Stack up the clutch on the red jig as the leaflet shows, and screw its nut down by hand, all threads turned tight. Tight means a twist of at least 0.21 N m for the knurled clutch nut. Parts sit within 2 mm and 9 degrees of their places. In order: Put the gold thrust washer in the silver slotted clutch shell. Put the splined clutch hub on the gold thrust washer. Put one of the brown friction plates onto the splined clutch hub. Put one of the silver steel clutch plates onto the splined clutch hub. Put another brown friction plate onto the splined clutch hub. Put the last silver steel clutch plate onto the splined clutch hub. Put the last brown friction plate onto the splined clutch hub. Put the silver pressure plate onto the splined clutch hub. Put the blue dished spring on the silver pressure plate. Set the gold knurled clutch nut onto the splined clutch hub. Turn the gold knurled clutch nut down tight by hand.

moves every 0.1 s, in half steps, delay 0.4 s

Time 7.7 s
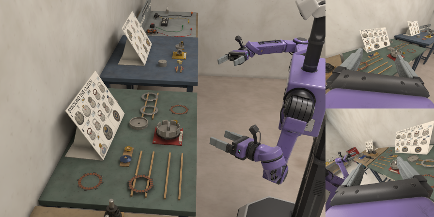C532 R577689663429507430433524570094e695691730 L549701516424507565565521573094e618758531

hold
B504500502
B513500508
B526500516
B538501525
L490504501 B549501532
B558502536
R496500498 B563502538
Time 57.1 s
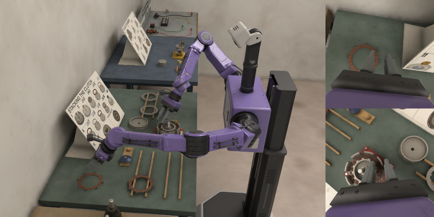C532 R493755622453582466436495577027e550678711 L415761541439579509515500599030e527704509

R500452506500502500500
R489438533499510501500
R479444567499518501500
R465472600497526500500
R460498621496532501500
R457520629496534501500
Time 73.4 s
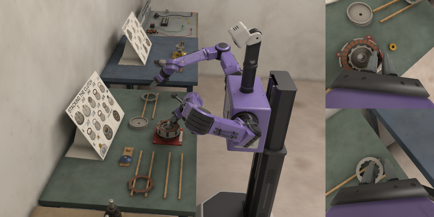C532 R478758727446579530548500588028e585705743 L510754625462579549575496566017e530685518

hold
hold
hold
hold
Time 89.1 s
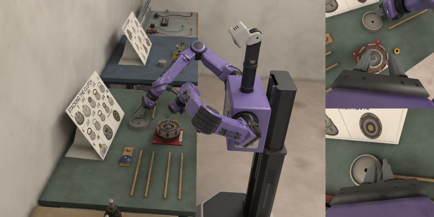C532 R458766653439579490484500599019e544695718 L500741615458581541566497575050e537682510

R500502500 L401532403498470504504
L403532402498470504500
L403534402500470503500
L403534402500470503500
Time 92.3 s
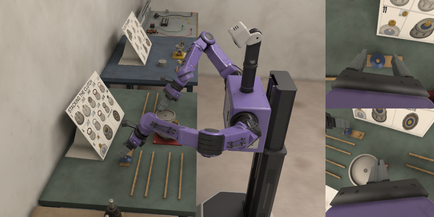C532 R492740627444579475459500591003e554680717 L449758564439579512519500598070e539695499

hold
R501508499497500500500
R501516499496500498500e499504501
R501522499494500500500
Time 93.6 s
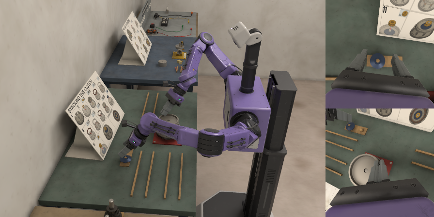C532 R495746625444578472457502590003e552681717 L449758564439579512519500598070e539696499

R500524500
R500518500
R500512500
R500508500
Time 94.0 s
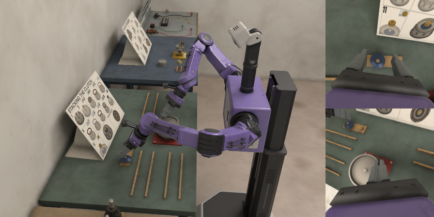C532 R495749624444578472457502590003e551682716 L449758564439579512519500598070e539696499

hold
R500502500500500500511
hold
hold
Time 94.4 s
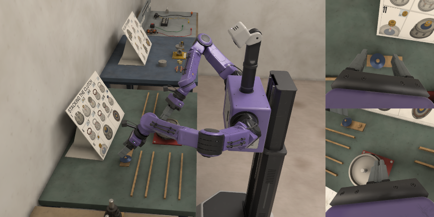C532 R495752625444578472457502590003e550683716 L449758564439579512519500598070e539696499

hold
hold
hold
R501476499 L500514500
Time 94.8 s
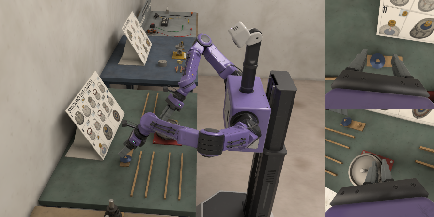C532 R495753624444578472457502590014e550683716 L449758564439579512519500598070e539696499

R501452507500502500500 L501528499
R499434538500508500500 L501542499
R497434575500516500500 L501544499
R490450610501522501500 L503540500
R485466628501526501500 L501530501
R480480638501526501500 L501520501
R479486639501526501500 L500514500
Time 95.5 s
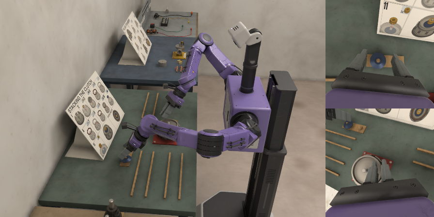C532 R495747626444578473458502591014e553681717 L449761564439579512519500598070e539697499

R480490640501526501500
R486492641503526500500 L500506500500500500474
R494492641503526500500 L500502500
R503492642501526501500
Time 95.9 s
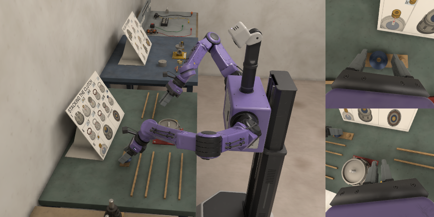C532 R493740645440578480470501595014e565685729 L449767564439579512519500598070e537699499

R510492641501526501500
R514494640501526501500
R515494631503526500500
R511494618503524500500
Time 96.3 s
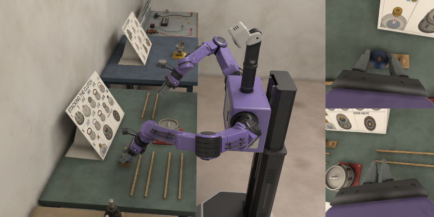C532 R490738667438577489484501599014e578695738 L449768564439579512519500598053e537699499

R506496594501520499500
R501498568501514499500
R500498543
hold
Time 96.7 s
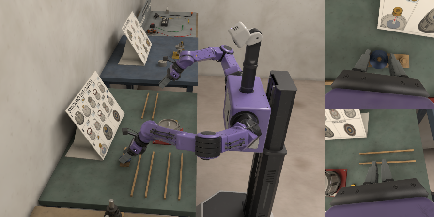C532 R492737690436577498498501600014e590712744 L449768564439579512519500598053e537699499

hold
R500500503
hold
hold
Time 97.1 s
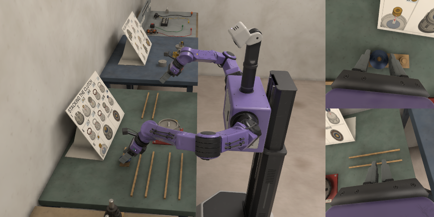C532 R492736703436577503506501600014e594720745 L449768564439579512519500598053e537699499

L501474501500502500500
L507444507500504500500
L528416529500510500500
L552410553500516500500
L576422577500520500500
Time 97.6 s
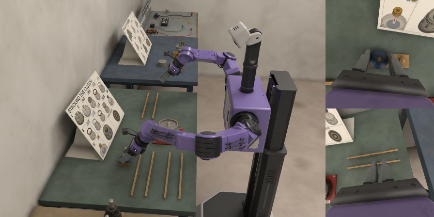C532 R492736704436577504507500600014e594721745 L449768564439579512519500598053e537699499

L592440592500522500500
L600462601499524499500
L604474606499524499500
L605480607499524499500
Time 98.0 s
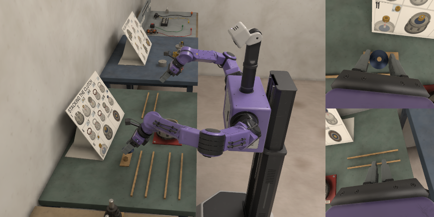C532 R492736704436577504507500600014e594721745 L454755569440578515525500597053e540695498

L608484607500524500500
L608484607500524500500
L608486607501524499500
L603486601501522499500
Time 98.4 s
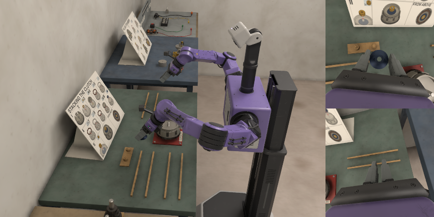C532 R492736704436577504507500600014e594721745 L470749586442579522537501593053e541690500

L592488592501520499500
L575490573501516499500
L555492553500512500500
L533494532500508500500
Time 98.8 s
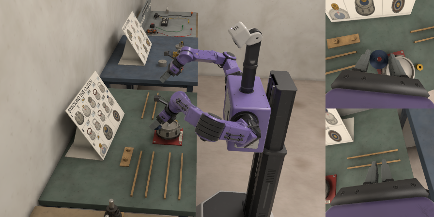C532 R492736704436577504507500600014e594721745 L487746603446579529549501587053e539684507

L517496517
L507498507
hold
hold
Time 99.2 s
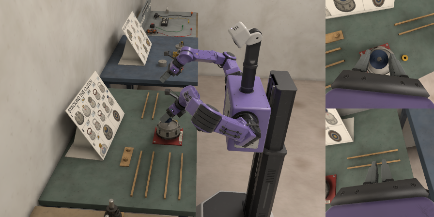C532 R492736704436577504507500600014e594721745 L499744615449579534556501583053e536680515

hold
L501512499
L501522499
L501528499
L501524499
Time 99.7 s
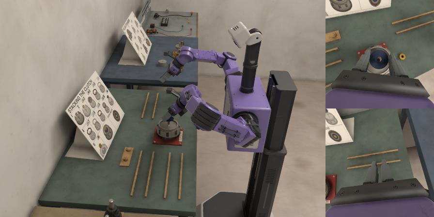C532 R492736704436577504507500600014e594721745 L500744616449579535557501582053e535679517

L501518499
L501512499
L501512499
L500514500
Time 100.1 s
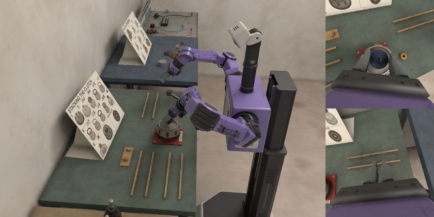C532 R492736704436577504507500600014e594721745 L501747616449579535557501582053e535680517

L500518500
L500518500
L500518500
L500514500
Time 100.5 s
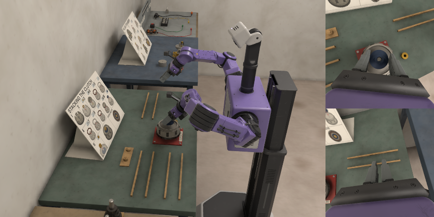C532 R492736704436577504507500600014e594721745 L501750616449579535557501582053e534680517

L500510500
L500506500
hold
L500502500500500500511
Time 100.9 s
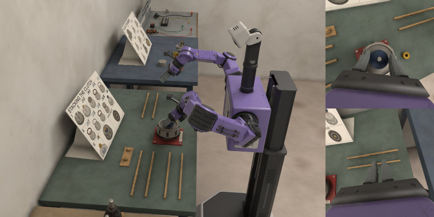C532 R492736704436577504507500600014e594721745 L501753616449579535557501582053e533681518

hold
hold
hold
hold
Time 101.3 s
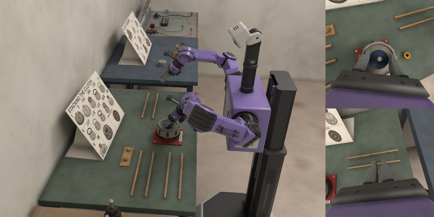C532 R492736704436577504507500600014e594721745 L501754616449579535557501582053e532682518

hold
R505504488503494497503 L501472499
R509512474505486493507 L498446491
R514520456509474486500 L483430462500492500500
R518526442511466482504 L466432426500484500500
R520528432513462481500 L447450395501476501500
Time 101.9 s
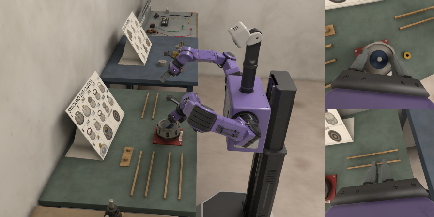C532 R492736704436577504507500600016e594721745 L501754616449579535557501582064e532682518

R520530429513460481505e472460495 L437466377501474501500
R521530428513460478500e466458495 L436480370501474501500
R523530429513460478504e461456492 L439486364500474500500
R523530429513460478500e458450489 L446490361500474500500
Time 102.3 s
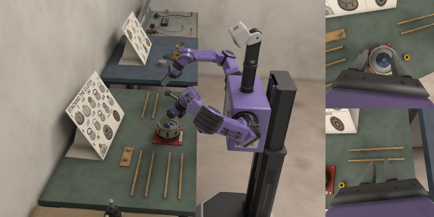C532 R494739697442581500493495600025e592717745 L497743609447579532553501585064e537680513

R523530432511458479505e459446483 L454492357499474501500
R523530432511458479500e455444479 L464494353500474503500
R524530433513458478505e450446477 L471492352500474503500
R524530433513460478500 L481492351500472503500
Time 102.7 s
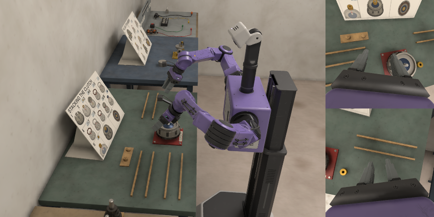C532 R498745686452588494470490595034e587710744 L487739588443578525540500592064e547686498

R524530433513460478504 L489492352499472501500
R523528432511460479500 L492494361499474501500
R524528433511460479500 L492494373500476500500
R522528435511460479500 L491496399500480500500
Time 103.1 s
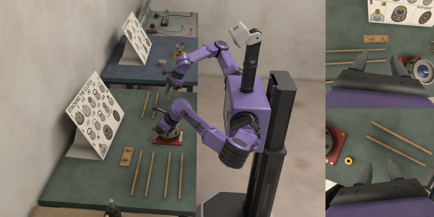C532 R502750674465593491447488584044e580701741 L482738565439577517527500596064e559697486

R522530435511460479500 L490498426500484500500
R522530435513460478500 L493500456
R524528436511460479500 L494500476
R521526442513462481500
